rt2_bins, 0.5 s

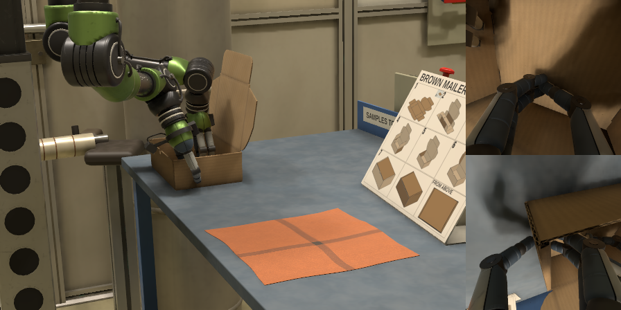R 305 -33 33, 35 22 -91, 3 97 25, 22, tips 0 -21 143, 12 19 145, -12 18 145. L 372 84 16, 0 -34 -94, 0 94 -34, 0, tips 0 2 142, 12 -2 145, -12 -3 145. Base. Camera -243 -1759 536, 34 91 -25, 93 -36 -4

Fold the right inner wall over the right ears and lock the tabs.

0 128 126 126 116 129 128 240 128 127 129 128 127 128 128 128 128 128 128 128 128 128 128 254 128 128 128 128 128 128 128 128 128 128 128 128
